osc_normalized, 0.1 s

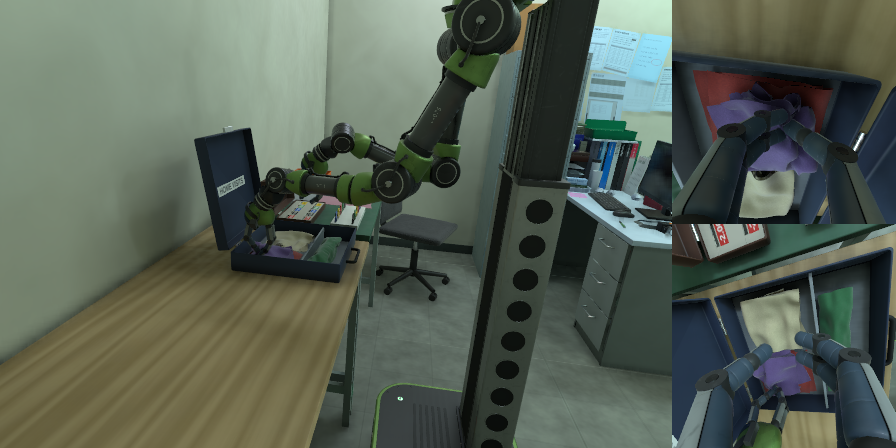R 526 -144 1002, 19 -9 -98, -97 13 -20, 25, tips 0 -22 146, 12 20 147, -12 20 147. L 627 44 872, 0 -5 -100, 100 1 0, 0, tips 0 8 145, 12 -4 146, -12 -4 146. Base. Camera 224 1186 1356, 14 -94 -31, -99 -17 5

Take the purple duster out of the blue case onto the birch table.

[0.000, 0.000, 0.000, 0.000, 0.000, 0.000, 0.61, 0.000, 0.000, 0.000, 0.000, 0.000, 0.000, 0.000, 0.000, 0.000, 0.000, 0.000, 0.012, 0.000, 0.000, 0.000, 1.00, 0.000, 0.000, 0.000, 0.000, 0.000, 0.000, 0.000, 0.000, 0.000, 0.000, 0.000, 0.000]
